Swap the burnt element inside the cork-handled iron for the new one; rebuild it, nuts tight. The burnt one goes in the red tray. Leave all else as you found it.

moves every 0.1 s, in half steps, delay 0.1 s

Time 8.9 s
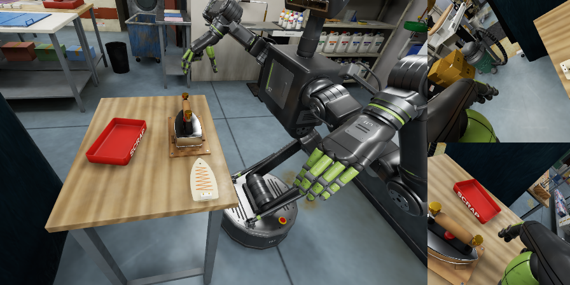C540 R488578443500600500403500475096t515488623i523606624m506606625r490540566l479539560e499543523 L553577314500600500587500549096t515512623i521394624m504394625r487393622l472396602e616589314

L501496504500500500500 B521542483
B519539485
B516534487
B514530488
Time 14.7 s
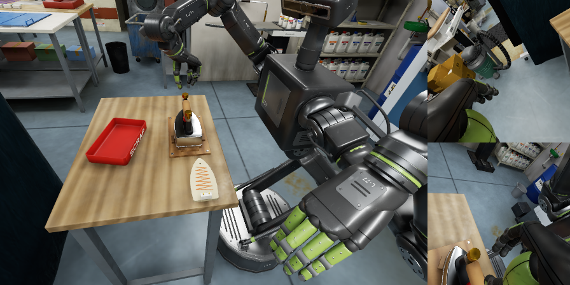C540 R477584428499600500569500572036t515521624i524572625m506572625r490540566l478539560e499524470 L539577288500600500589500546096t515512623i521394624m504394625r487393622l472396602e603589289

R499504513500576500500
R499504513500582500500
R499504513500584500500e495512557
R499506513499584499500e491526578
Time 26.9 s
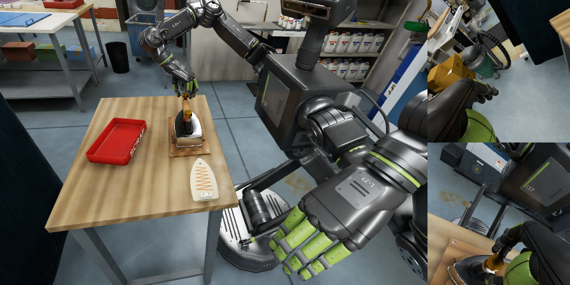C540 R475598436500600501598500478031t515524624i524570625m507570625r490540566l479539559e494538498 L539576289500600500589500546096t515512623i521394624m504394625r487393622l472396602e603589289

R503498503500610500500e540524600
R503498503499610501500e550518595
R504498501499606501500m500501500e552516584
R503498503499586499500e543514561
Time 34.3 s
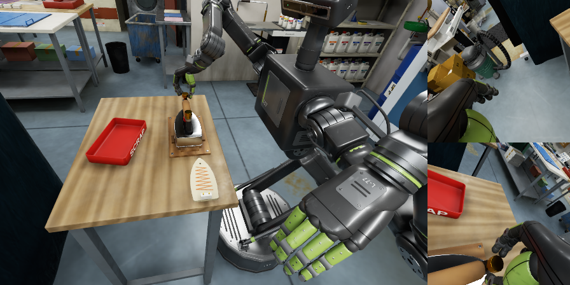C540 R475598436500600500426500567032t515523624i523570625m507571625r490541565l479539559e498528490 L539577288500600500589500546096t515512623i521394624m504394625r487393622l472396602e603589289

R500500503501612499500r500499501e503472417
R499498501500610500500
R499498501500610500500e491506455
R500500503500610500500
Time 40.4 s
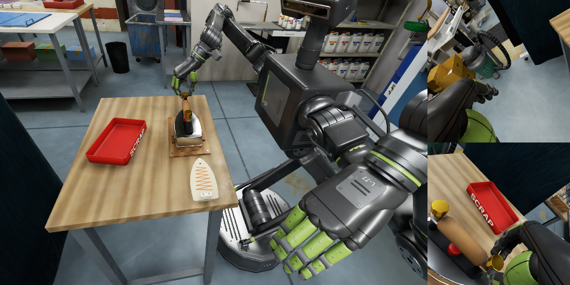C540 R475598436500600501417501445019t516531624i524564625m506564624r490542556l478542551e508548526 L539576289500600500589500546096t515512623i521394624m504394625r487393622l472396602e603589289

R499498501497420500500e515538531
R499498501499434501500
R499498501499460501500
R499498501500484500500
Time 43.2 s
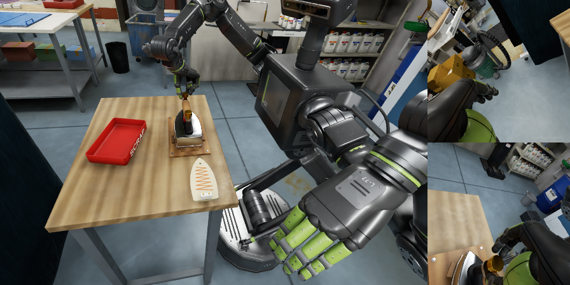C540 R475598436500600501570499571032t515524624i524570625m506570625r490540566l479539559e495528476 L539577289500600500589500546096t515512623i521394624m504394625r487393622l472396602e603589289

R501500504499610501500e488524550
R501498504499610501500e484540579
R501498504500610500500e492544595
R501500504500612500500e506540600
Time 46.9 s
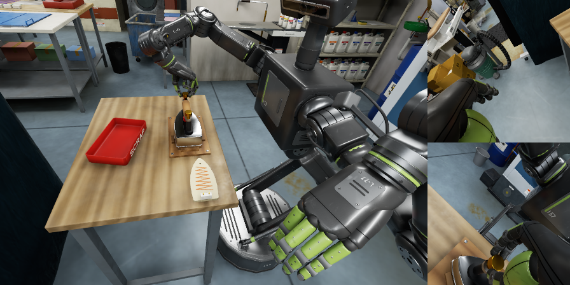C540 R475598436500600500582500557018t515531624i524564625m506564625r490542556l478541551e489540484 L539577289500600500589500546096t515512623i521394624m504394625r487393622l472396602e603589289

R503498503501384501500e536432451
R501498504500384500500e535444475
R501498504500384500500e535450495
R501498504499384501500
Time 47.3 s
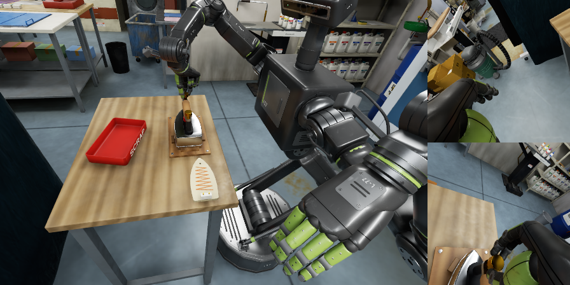C540 R475598436500600501510499600018t516530624i524564625m506564625r490542556l478542551e496528478 L539577288500600500589500546096t515512623i521394624m504394625r487393622l472396602e603589289

R501498504499384501500e522482543
R501498504500386500500
R501498504500384500500
R500498503500384500500e516518593
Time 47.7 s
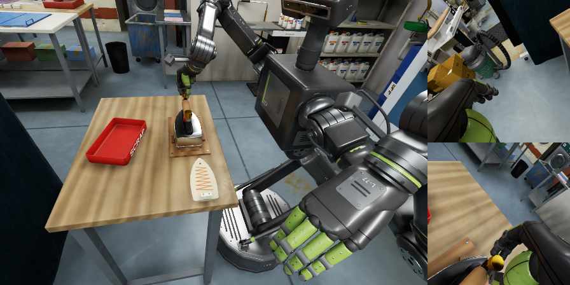C540 R475598436500600500430500572018t516530624i524563625m506564625r490542556l478542551e499527490 L539577288500600500589500546096t515512623i521394624m504394625r487393622l472396602e603589289

R501498504499384501500
R501498504497384500500t499515495r500501500
R500498503499388499500
R500498503500392500500
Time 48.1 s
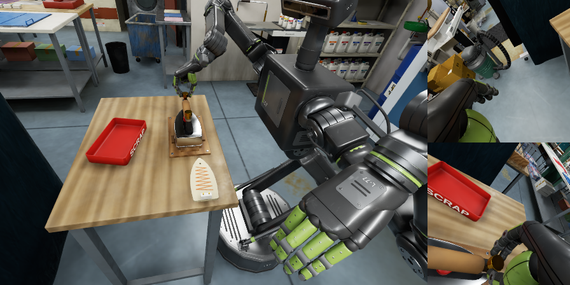C540 R475598436500600501400500494018t516530624i524563625m506564625r490543556l478542551e504538514 L539576289500600500589500546096t515512623i521394624m504394625r487393622l472396602e603589289

R499498504500398500500
R499498504497406500500
R499498504497410500500e523550548
R499498504497422500500
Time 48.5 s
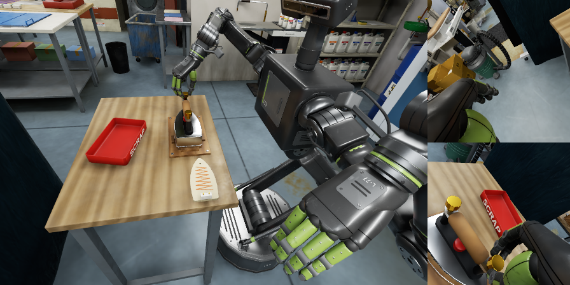C540 R475598436499600501429500429018t515530624i524563625m506564625r490543556l478542551e509551528 L539576289500600500589500546096t515512623i521394624m504394625r487393622l472396602e603589289

R497498503497440497500
R497498503497466497500
R497498503499488499500t498515496
hold
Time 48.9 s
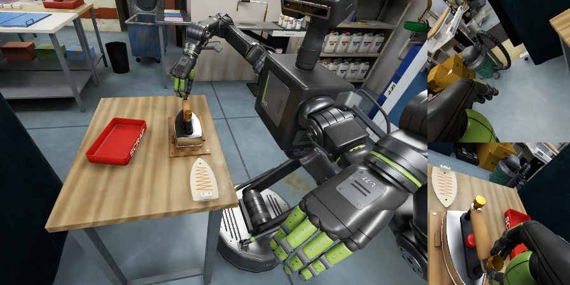C540 R475598436499600501453500412018t515530624i524563625m506564625r490543556l478542551e509555530 L539577289500600500589500546096t515512623i521394624m504394625r487393622l472396602e603589289

hold
Rt499508497i499497499m500495498
R497498503499506499500t500501500i500499500m500499500
R499498501499520499500t500498500i500502500m500502500
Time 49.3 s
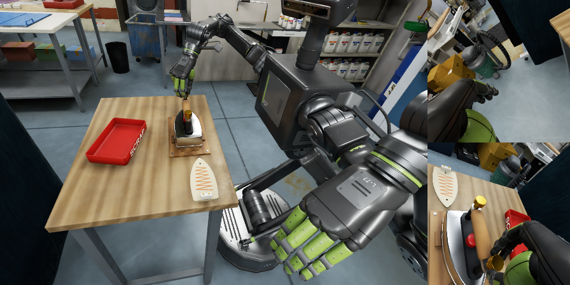C540 R475597436499600500452500412020t515529624i524564625m506564625r490543556l478542551e509555530 L539577289500600500589500546096t515512623i521394624m504394625r487393622l472396602e603589289

R499498501499536499500t500496500i500504500m500504500
R500500503501552499500t500496500i500505500m500505500
R501500501501568499500e494460477
R500498500500582500500t500498500r500498504l500499501
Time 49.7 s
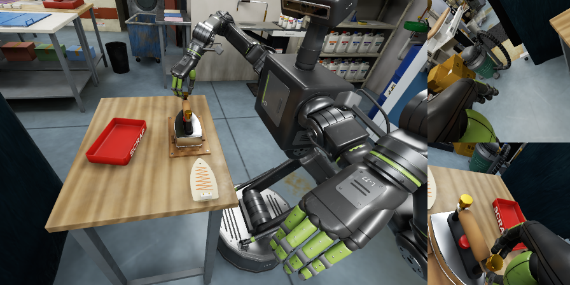C540 R475598436500600501423501436029t515525624i524569625m506569625r490543556l478542551e509550528 L539576289500600500589500546096t515512623i521394624m504394625r487393622l472396602e603589289

R500498500500592500500i500501500r500499504l501498505
R500500500500602500500t500499500r500499507l501499504e470430418
R499500499500608500500t500499500r500499505l500499503
R499498499500610500500r500499505l501498503e473432387
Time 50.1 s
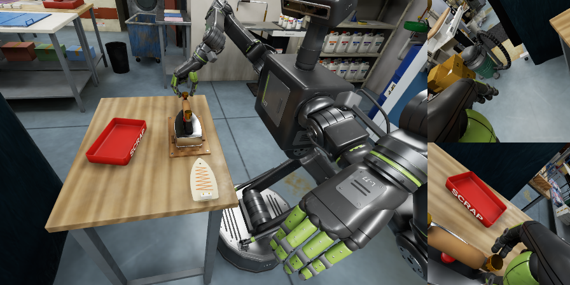C540 R475597436500600500400500504031t515524624i524570625m506570626r490541563l478540555e503536512 L539577289500600500589500546096t515512623i521394624m504394625r487393622l472396602e603589289

R500498500500612500500r500500502l501499503
R500500503501612499500r500500502
R500502503500612497500l500500501e484476404
R500500503500610500500l500500501e501468409
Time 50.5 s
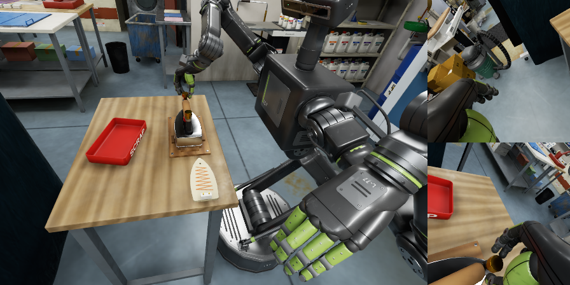C540 R475598436500600500436500577031t515524624i524570625m506570626r490540566l479538558e498528489 L539577288500600500589500546096t515512623i521394624m504394625r487393622l472396602e603589289

R500498503500612500500e503476419
R500498500500612500500l500501501
R499500501500610500500
R499500504500608500500e487514476
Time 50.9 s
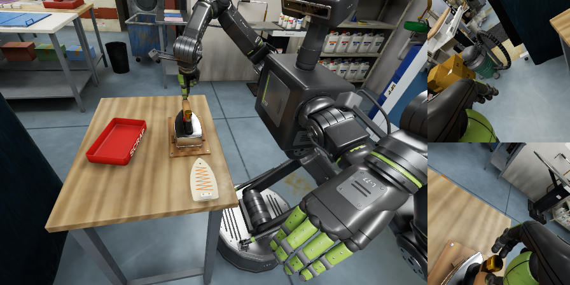C540 R475597436500600501515499599031t515524624i524570625m506570626r490540566l478539559e497526476 L539577288500600500589500546096t515512623i521394624m504394625r487393622l472396602e603589289

R499500504500610500500
R500500503500610500500
R501500504500610500500
R501500504499610501500e490522548
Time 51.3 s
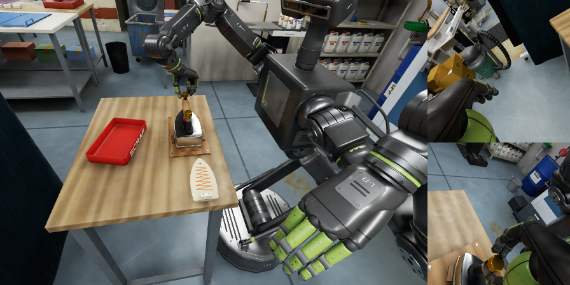C540 R475598436500600501583499555031t515524624i524570625m506570626r490540566l478539559e495529477 L539577289500600500589500546096t515512623i521394624m504394625r487393622l472396602e603589289

R501498504499610501500e486538578
R501498504499610499500e492544595
R501500504499610499500e503542600
R503500503500610500500e517538603
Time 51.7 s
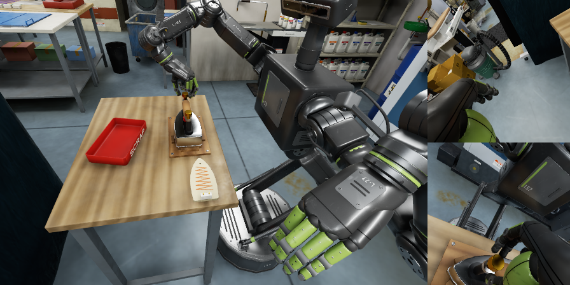C540 R475598436500600501597500476031t515524624i524570625m506570626r490540566l478539559e494538496 L539576289500600500589500546096t515512623i521394624m504394625r487393622l472396602e603589289

R504498501500610500500e534524600
R504498501500612500500e547518595
R503498503500610503500e552518590
R503498503499594501500e549516573
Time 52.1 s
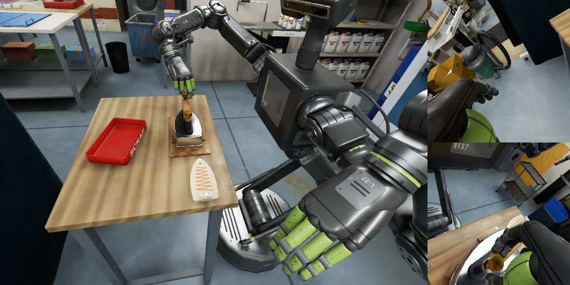C540 R475598436500600501547501412031t515524624i524570625m506570626r490540566l478539559e503542517 L539577288500600500589500546096t515512623i521394624m504394625r487393622l472396602e603589289

R501496501497570500500e536512549
R501498501500542500500
R500498500500516500500
hold
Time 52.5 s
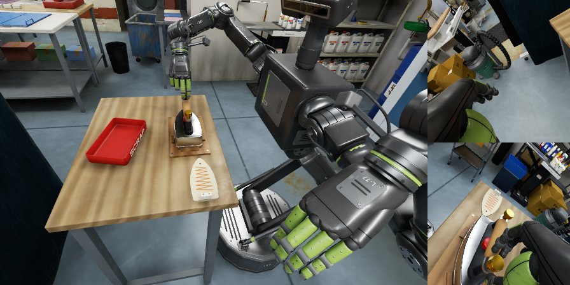C540 R475597436500600500514500401031t515524624i524570625m506570626r490540566l478539559e508543523 L539576289500600500589500546096t515512623i521394624m504394625r487393622l472396602e603589289

hold
R500498503500500500500t500502500i500498500m500497500
Rt500505500i500496500m500495500
R500500503m500495500
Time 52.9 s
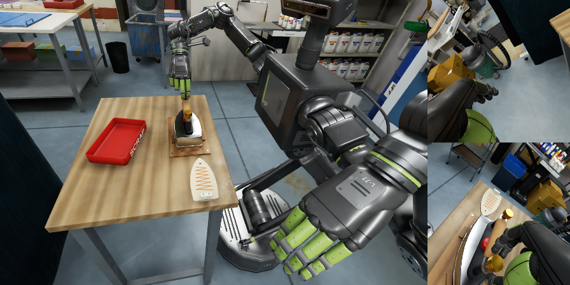C540 R475597436500600500514500401027t515526624i524568625m506567626r490540566l478539559e508543523 L539577289500600500589500546096t515512623i521394624m504394625r487393622l472396602e603589289

R500500503t500504500i500496500m500495500
Rt500504500i500496500
Rt500501500i499500500m500499499
Rt501505498i499499499m500496498r500500499l501500499
Rt501511497i499496499m500494497r500500497l501500497
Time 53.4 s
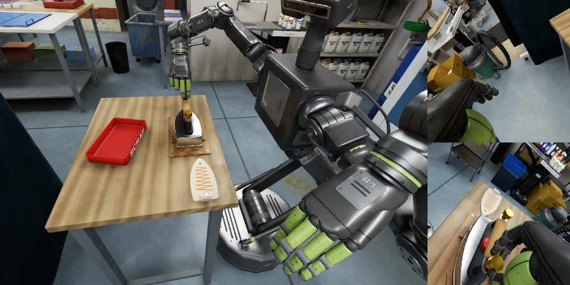C540 R475597436500600500514500401021t515529624i524565625m506565625r490540566l479539559e508544523 L539577289500600500589500546096t515512623i521394624m504394625r487393622l472396602e603589289

Rt501513496i499494498m500492497
R500498503500498500500t501511497r500500497l501500497
R500498503500496500500t500510498i499496499m500493498r500500497
R500498503500480500500r500500497l500500498
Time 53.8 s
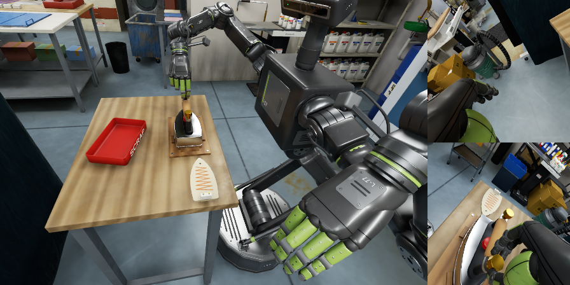C540 R475598436500600501515500401019t515530624i523564625m506564625r490540562l479539556e508544523 L539577289500600500589500546096t515512623i521394624m504394625r487393622l472396602e603589289

R500498503500460500500r500500497l500500498
R499500501500430500500i500495499r500500497l500500498
R500500503500404500500
R500500503500390500500r500501498l500501498
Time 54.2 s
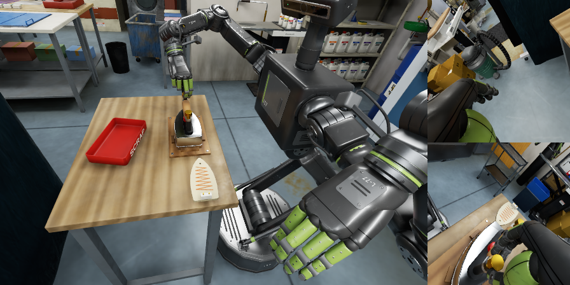C540 R475597436500600501561501420019t515530624i524565625m506564626r490540559l479539553e499547515 L539576289500600500589500546096t515512623i521394624m504394625r487393622l472396602e603589289

R500500503500384500500t500510497r500501498
R500500503500382500500t500511497m500492497
R500500503500384500500t500513496i499494498r500501499l500501499
R500500503500384500500t500514495i499493498m500491496e476488416
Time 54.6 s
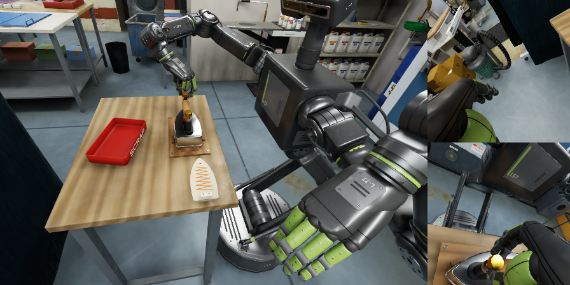C540 R475597436500600500600500495019t515530624i524564625m506564626r490541557l478541551e488549497 L539577288500600500589500546096t515512623i521394624m504394625r487393622l472396602e603589289

R501500501501384501500r499501499l500501499e499452415
R503498503501384501500r499501499e518426420
R501498504500384500500t500513496r500501499e530424434
R500498503500384500500t500514496i499494498m499492497r500501499e535434453
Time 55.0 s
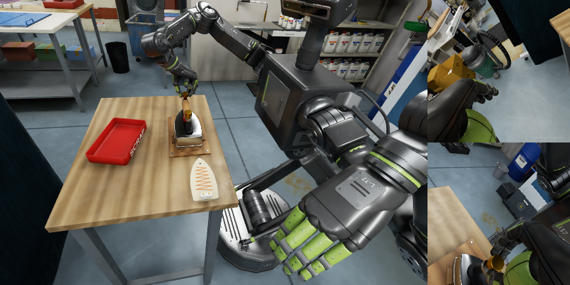C540 R475598436500600500568500573019t515530624i524563625m507564625r490542556l478542551e491536481 L539577288500600500589500546096t515512623i521394624m504394625r487393622l472396602e603589289

R500498503500384500500t500511497i499496499m499494498e536442471
R501498504500386500500t500510497e534454494
R503498503500386500500t501512497m500493498
R501498501500384500500t501514496i499495498m500492497e518488542
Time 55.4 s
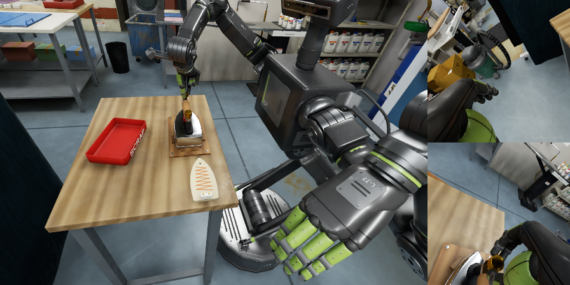C540 R475598436499600500488500599019t515530624i524564625m506563625r490543556l478542550e497527480 L539577288500600500589500546096t515512623i521394624m504394625r487393622l472396602e603589289

R500498503500386500500t501516496i499494499
R500498503500384500500e515504576
R500498503500384500500
R501498501500384500500i499494498
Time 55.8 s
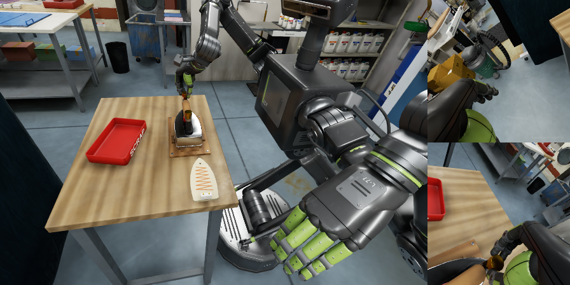C540 R475597436500600500416500555019t515530624i523564625m506563625r490543556l478542550e501528496 L539576289500600500589500546096t515512623i521394624m504394625r487393622l472396602e603589289

R500498503499386499500
R500498503499388499500
R500500503500392500500
R500500503499398501500
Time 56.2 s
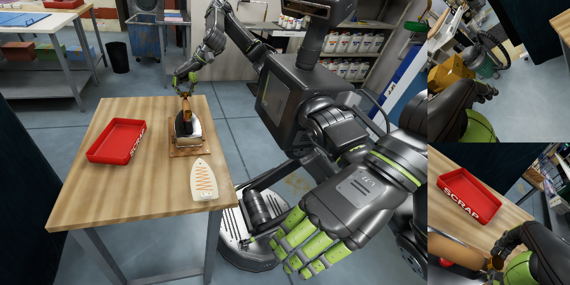C540 R475597436500600501403500474019t515530624i523564625m506564625r490543556l478542550e505542519 L539576289500600500589500546096t515512623i521394624m504394625r487393622l472396602e603589289

R499498504499406499500
R499498504499412499500e521550545
R497500503499424499500
R497500503497440497500
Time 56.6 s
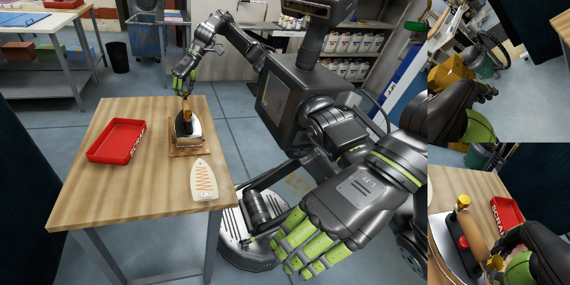C540 R475597436499600501440501420018t515531624i523564625m506564625r490543556l478542550e509553530 L539576289500600500589500546096t515512623i521394624m504394625r487393622l472396602e603589289

R497498503497464497500
hold
Rt500512496i500495498m500492497
Rt499509497i500496499m500494498
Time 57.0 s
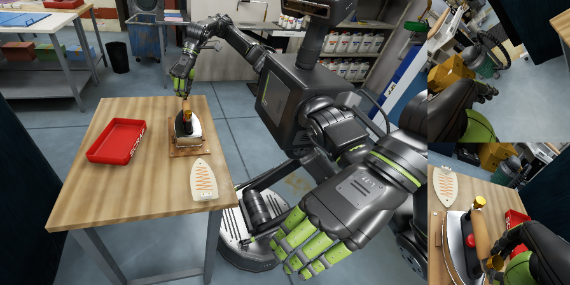C540 R475597436500600500453500412019t515530624i524564625m506564625r490543556l478542550e509555530 L539577289500600500589500546096t515512623i521394624m504394625r487393622l472396602e603589289

hold
R500496503
R500492503
R499492501
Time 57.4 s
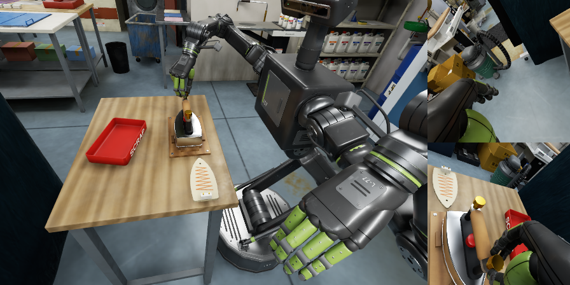C540 R475597436500600500453500412019t514530624i524564625m506564626r490543556l478542550e509555530 L539577289500600500589500546096t515512623i521394624m504394625r487393622l472396602e603589289

hold
hold
hold
R494470506500502500500
R482448510500506500500
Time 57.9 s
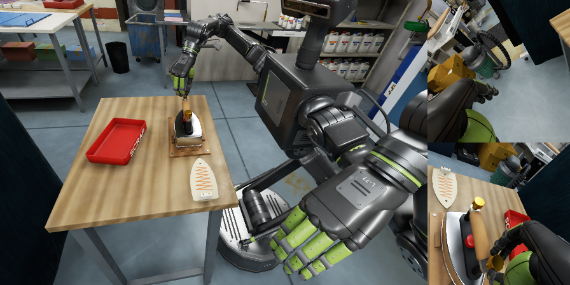C540 R475596436501600500453501412019t514530624i524564625m506564626r490543556l478542550e509554530 L539577289500600500589500546096t515512623i521394624m504394625r487393622l472396602e603589289

R454466522500518500500e506486500
R426504537500530500500t501511497m500493497
R412530543500534500500t502512497i499495499m500492497
R410544544500534500500t502514496i499494498m500491496
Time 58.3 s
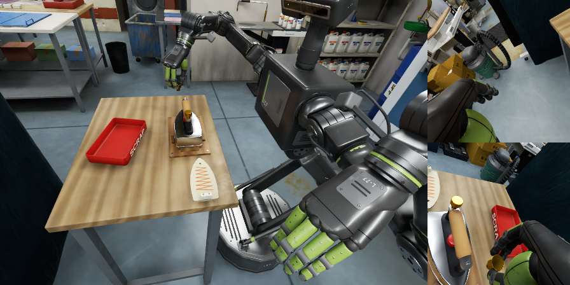C540 R463591442500600500439500421019t514530624i524564625m506564626r490543556l478542550e509554530 L539577289500600500589500546096t515512623i521394624m504394625r487393622l472396602e603589289

R413550544501534501500t501515495
R414550542501534501500t501516495i499493498m500490496
R413550541501534501500e483506486
R413548541500534503500e480506483
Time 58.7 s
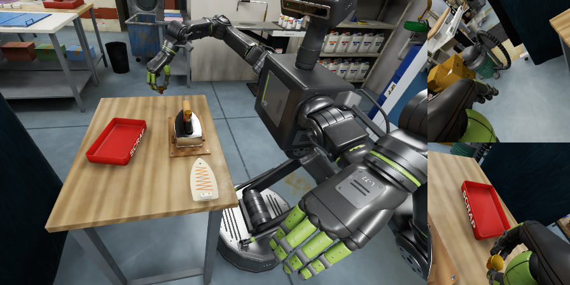C540 R444602451501600500421501439018t515530624i524563625m506564625r490543556l478542550e506557528 L539576289500600500589500546096t515512623i521394624m504394625r487393622l472396602e603590289

R413548541500534503500e477508481
R416550541500532500500
R424562538500530500500
R435572532500526503500
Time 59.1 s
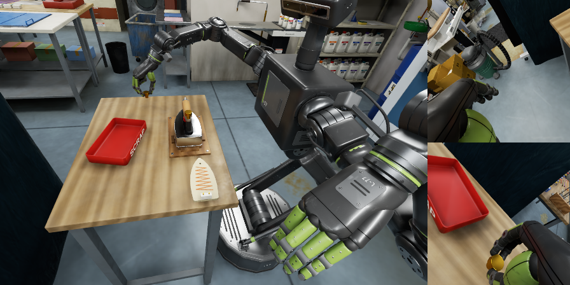C540 R425613459501600500408501460018t515530624i524563625m506564625r490543556l478542550e500560523 L539577289500600500589500546096t515512623i521394624m504394625r487393622l472396602e603589289

R461574520500516503500
R483570509501508501500
R496552501
R501532501t501511498i499495499m500493498
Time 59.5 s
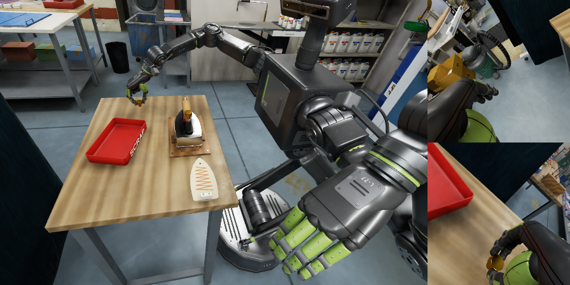C540 R417629463501600501405501470018t515530624i524563625m506564625r490543556l478542550e496565520 L539577289500600500589500546096t515512623i521394624m504394625r487393622l472396602e603589289

R501514501499500501500t501512497m500492498
Rt501511497
Rt501513496
Rt501515496m499492497
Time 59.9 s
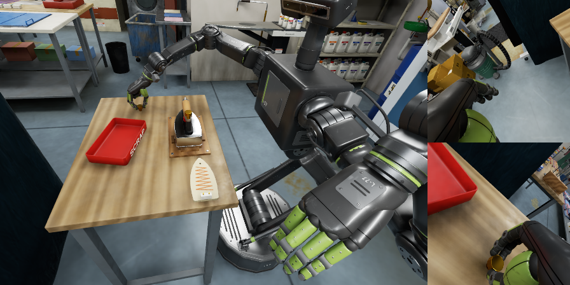C540 R417632463500600500405500470019t515530624i524563625m506563626r490543556l478542550e496566520 L539576289500600500589500546096t515512623i521394624m504394625r487393622l472396602e603589289

Rt501512497m499493498
Rt500504499i500498499m500498499
Rt500499500i500501500m501501500
Rt500497500i500503500m501503500
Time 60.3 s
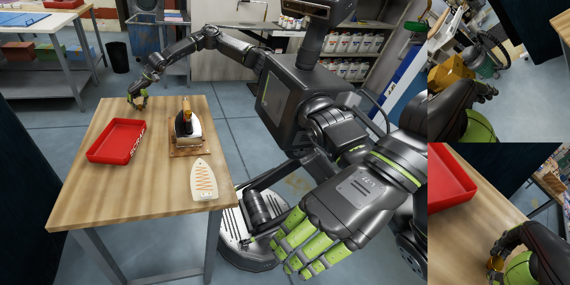C540 R417632462500600500405500470020t515529624i524563625m506564626r490543556l478542550e496566520 L539577289500600500589500546096t515512623i521394624m504394625r487393622l472396602e603589289

Rt500495500i500505500m500505500
Rt500492500i500508500m500510499r500499504l501498502
Rt500495500m500507499l501498505
Ri499503500m500503500r500498506l500499504
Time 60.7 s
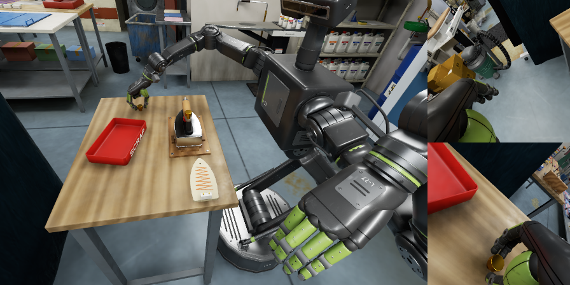C540 R417632463500600500405500470034t515522624i524570625m506572625r490542558l479540552e496566520 L539577289500600500589500546096t515512623i521394624m504394625r487393622l472396602e603589289

Rl500499506
Rm500499500r500500502
Rr500500502
Rr500500502l501500502
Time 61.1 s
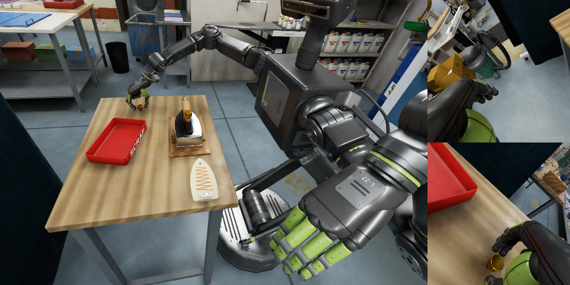C540 R417632463500600500405500470036t514521624i523572625m506573625r490541563l478539558e496566520 L539577289500600500589500546096t515512623i521394624m504394625r487393622l472396602e603589289

Rr500500502
Rr500500502
hold
hold
Rr500500501
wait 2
R503468500
R504440499500506500500e506470500
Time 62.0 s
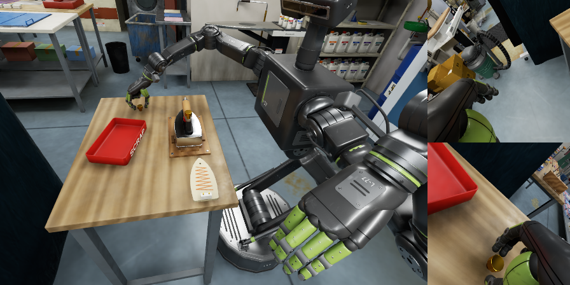C540 R417632463500600500405500470036t514521624i523572625m506573625r490540566l479539560e496565521 L539577289500600500589500546096t515512623i521394624m504394625r487393622l472396602e603589289

R514428488500528500500
R525432477500554500500
R533444468500574500500
R540458464500584500500
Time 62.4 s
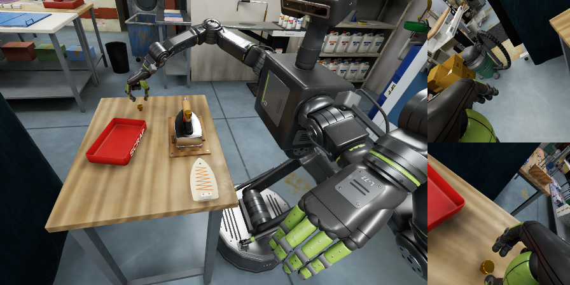C540 R421617459500600500400500497036t514521624i523572625m506573625r490540566l479539560e496556517 L539576289500600500589500546096t515512623i521394624m504394625r487393622l472396602e603589289

R542466463500590500500e470454424
R542474463501592499500e467458407
R540476464501592499500e469468403
R542478463501590499500
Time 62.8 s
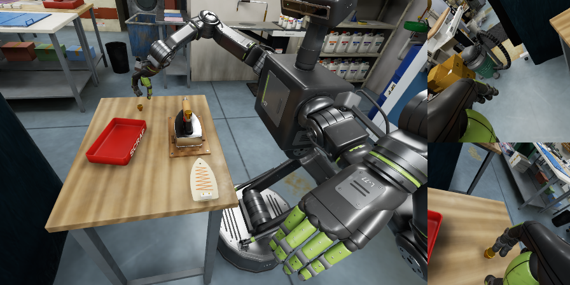C540 R430610451500600500420500560036t514521624i523572625m506573625r490540566l479539560e489548499 L539577289500600500589500546096t515512623i521394624m504394625r487393622l472396602e603589289

R542478463501590499500
R543480464501590499500e486482403
R542480465501590499500e496476404
R542478465500590500500e500482414
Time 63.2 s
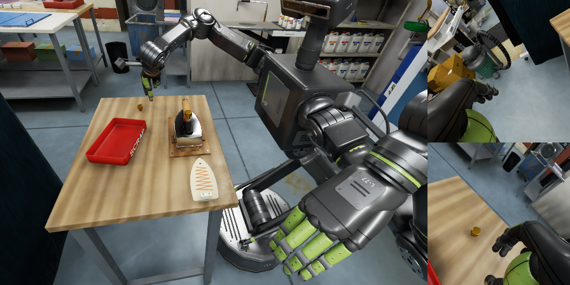C540 R439606443499600501475499597036t514521624i523572625m506573625r490540566l479539560e486544479 L539577288500600500589500546096t515512623i521394624m504394625r487393622l472396602e603589289

R542478463499592499500e500496425
R543478464499590499500e505494432
R542480465499590499500e513482435
R542478465500590500500e519476443
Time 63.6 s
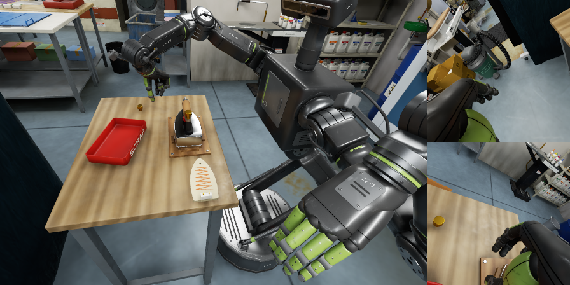C540 R448601435500600501542499591036t514521624i523572625m506573625r490540566l479539560e488541464 L539577289500600500589500546096t515512623i521394624m504394625r487393622l472396602e603589289

R543476464500590500500e515482462
R543476464499590501500e504494496
R540478467497590500500e491508533
R542480468499590499500e485514558
